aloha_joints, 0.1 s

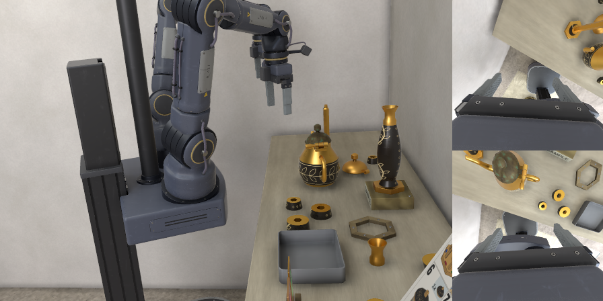R joints -22 6 10 107 -19 78 38, 357 -131 280, 0 0 -100, 0 -100 0, 110. L joints -4 14 -2 86 -19 81 5, 468 269 292, 0 0 -100, 0 -100 0, 110. Torso joints 502. Base. Camera -109 -1292 585, 24 92 -32, 95 -28 -10
[-0.075, 0.242, -0.042, 1.497, -0.337, 1.410, 0.086, 1.00, -0.382, 0.108, 0.170, 1.875, -0.340, 1.355, 0.658, 1.00, 0.502, 0.000, 0.000, 0.000]

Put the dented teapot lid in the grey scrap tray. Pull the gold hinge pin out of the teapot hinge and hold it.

[-0.086, 0.238, -0.037, 1.516, -0.337, 1.394, 0.107, 0.64, -0.376, 0.121, 0.165, 1.869, -0.343, 1.346, 0.659, 1.00, 0.502, 0.000, 0.000, 0.000]
